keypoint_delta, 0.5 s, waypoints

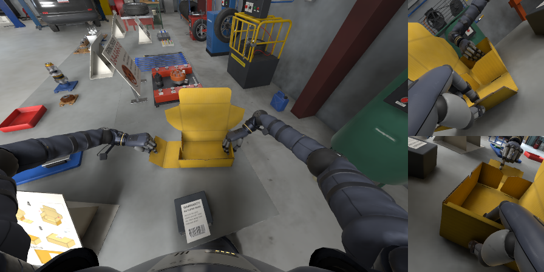R 138 583 396, -14 92 -37, -98 -17 -6, 3, tips 14 42 122, 18 60 125, 3 59 124, -13 58 121, -28 63 109. L -246 564 387, 50 87 3, -87 50 -5, 0, tips 15 -40 123, 17 -51 125, 6 -44 67, -10 -40 59, -21 -40 54. Base. Head 0 49. Camera 1414, 0 75 66, 100 0 0

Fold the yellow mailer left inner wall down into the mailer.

R501510503495497495504499496t507535478i502478490m501490496r500496499l500500500 L588442507431519496435531496t506460476i509540471m500500497r500499498l500499498 B500500500
